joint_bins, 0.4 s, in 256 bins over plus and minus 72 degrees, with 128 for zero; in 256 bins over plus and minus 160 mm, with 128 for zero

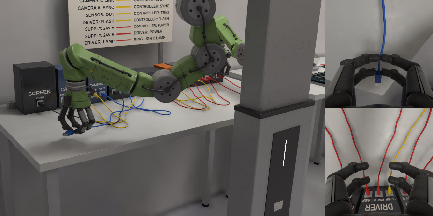R joints 17 -7 69 50 60 -147 -44, 503 -325 74, 0 0 -100, 6 100 0, 40, tips 19 -28 131, 18 28 131, -18 28 130, -18 -28 131. L joints 61 -17 60 72 116 152 78, 268 532 38, 0 0 -100, -92 -39 0, 0, tips 18 10 131, 18 -4 131, -18 -13 130, -18 13 130. Torso joints 720. Base. Camera -960 1098 551, 76 -57 -30, -59 -80 2

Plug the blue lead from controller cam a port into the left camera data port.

128 128 128 128 128 128 128 80 128 128 128 128 128 128 128 128 128 128 128 128 128 127 130 127 127 129 126 1 128 128 128 128 128 128 128 128 128 128 128 128 128 128 128 128
